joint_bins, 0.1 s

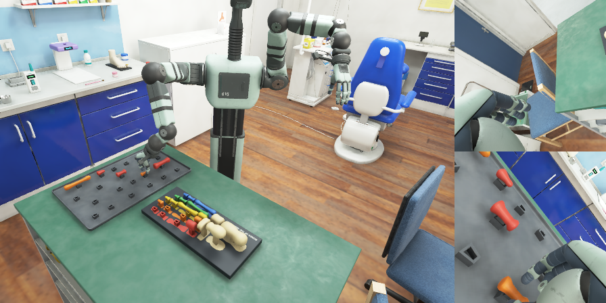R joints 112 24 17 95 64 -23 96, 390 -395 39, 0 1 -100, -67 -74 -1, 12, tips 13 22 104, 13 57 105, 5 36 62, -8 34 55. L joints 158 -16 -69 106 -70 -25 1, 436 352 428, 0 0 -100, -100 0 0, 81, tips 13 10 103, 18 -89 104, 3 -89 105, -11 -90 102. Torso joints 829. Base. Camera 1403 -106 796, -84 6 -54, 4 100 5

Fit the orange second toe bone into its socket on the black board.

127 128 128 127 127 128 128 39 128 128 128 128 128 128 128 128 128 128 128 128 128 128 128 128 128 128 128 255 128 128 128 128 128 128 128 128 128 128 128 128 128 128 128 128
